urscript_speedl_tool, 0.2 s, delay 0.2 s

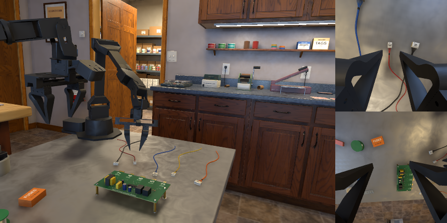R -254 128 530, -6 100 6, 35 -4 93, 66. L -103 285 754, -2 97 -24, -99 -6 -16, 31. Camera 339, 1 20 98, 100 -4 0

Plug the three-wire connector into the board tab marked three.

speedl(in_tool([0.000, 0.000, 0.000, 0.00, 0.00, 0.00]), a=5) # right
rq_move(0) # right
speedl(in_tool([0.009, -0.012, 0.052, 0.03, 0.08, 0.02]), a=5) # left
rq_move(166) # left
